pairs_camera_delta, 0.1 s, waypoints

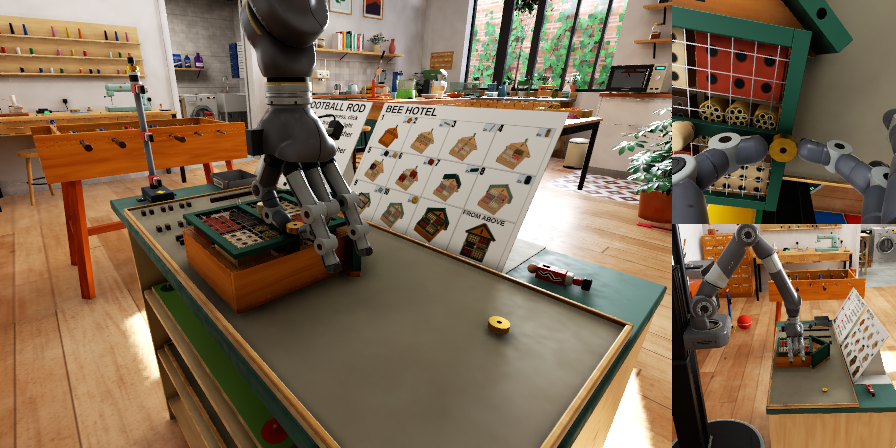R -59 11 526, 1 93 37, 72 25 -64, 27, tips 0 -27 158, 30 104 172, 0 23 160, -30 104 172. Camera 309, 0 -93 -36

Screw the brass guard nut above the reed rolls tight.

position x=+1 y=-1 z=+0 rotation rx=-0.3 ry=-30.8 rz=-11.8 grip=-10 thumb thumb_x=+0 thumb_y=+6 thumb_z=+1 index index_x=+0 index_y=+20 index_z=-15 middle middle_x=+0 middle_y=-5 middle_z=+0 ring ring_x=+0 ring_y=+20 ring_z=-15
